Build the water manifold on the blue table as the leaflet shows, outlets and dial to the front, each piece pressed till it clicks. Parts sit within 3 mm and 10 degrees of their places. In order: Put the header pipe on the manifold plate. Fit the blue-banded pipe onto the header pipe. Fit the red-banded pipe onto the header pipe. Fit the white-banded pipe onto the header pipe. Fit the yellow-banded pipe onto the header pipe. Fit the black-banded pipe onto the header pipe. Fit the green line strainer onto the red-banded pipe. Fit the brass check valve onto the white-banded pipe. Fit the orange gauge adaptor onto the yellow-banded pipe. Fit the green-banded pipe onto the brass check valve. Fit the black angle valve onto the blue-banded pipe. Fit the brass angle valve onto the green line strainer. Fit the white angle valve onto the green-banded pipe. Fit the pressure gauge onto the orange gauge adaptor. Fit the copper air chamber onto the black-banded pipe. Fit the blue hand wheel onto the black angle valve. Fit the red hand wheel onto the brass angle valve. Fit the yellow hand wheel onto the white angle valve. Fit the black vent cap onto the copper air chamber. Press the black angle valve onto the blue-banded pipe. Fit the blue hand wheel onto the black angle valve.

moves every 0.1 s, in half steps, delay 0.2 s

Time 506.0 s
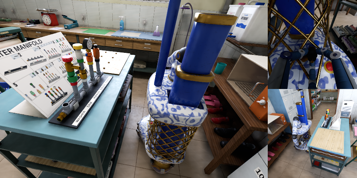C535 R576720442477548416422543546024t500479645i517509646m483510646e580610510

R502498505500510500500
R503498503502510501500
R503496503503508499500
R502496505503508499500
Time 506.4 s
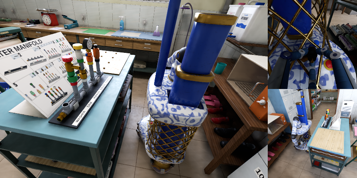C535 R577720443472549417426543551024t500479645i517509646m483510646e585610510

R502496505503508499500
R502496505503508499500
R501496504503508499500
R501496504502508501500
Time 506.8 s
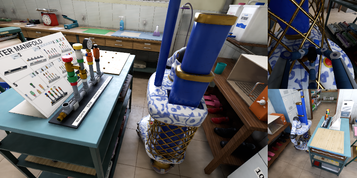C535 R577719444467551420429543556024t500479645i517509646m483510646e589609511

R501496503502508501500
hold
hold
hold
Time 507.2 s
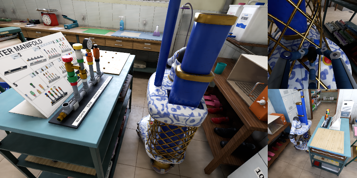C535 R577719444463552423433542561024t500479645i517509646m483510646e593608512

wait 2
R502498501499502497500
R504498501
R506498500501506498500
R506496500503512499500
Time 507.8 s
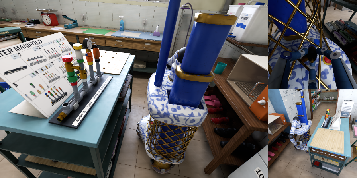C535 R577718444463552423434543561024t500479645i517509646m483510646e593607512

R508496501503516499500
R508496501503516499500
R506496500503514499500
R506496502503514499500
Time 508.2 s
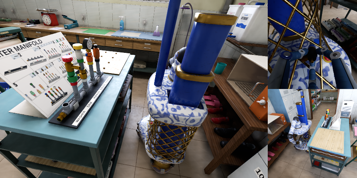C535 R579718445456554428440542568024t500479645i517509646m483510646e599606512

R506496502500514500500
R508498503500514500500
R506498502500514500500
R506498502500514500500
